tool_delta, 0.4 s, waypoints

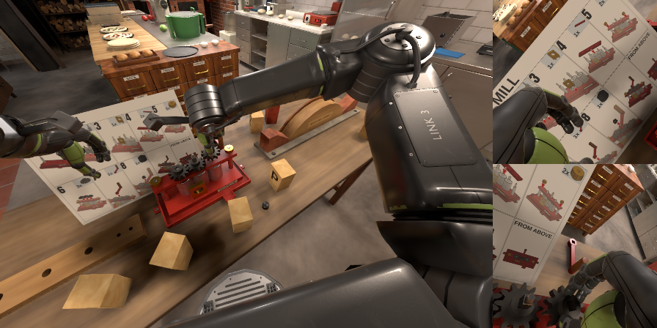R -112 349 366, -1 100 2, -23 -2 97, 20, tips 15 29 124, 24 64 125, 6 64 125, -10 43 56, -22 42 51. L -367 312 266, 0 100 0, 24 0 -97, 38, tips 15 -20 124, 24 -73 125, 6 -73 125, -10 -40 66, -22 -39 59. Base. Camera 1317, 0 76 66, 100 0 0

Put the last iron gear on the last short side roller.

R500500505500500500485t501516495i499491497m500492497r500499501l500500500 L499499500500500500501t500501500i500500500m500500500r500499499l501500500 B500500500
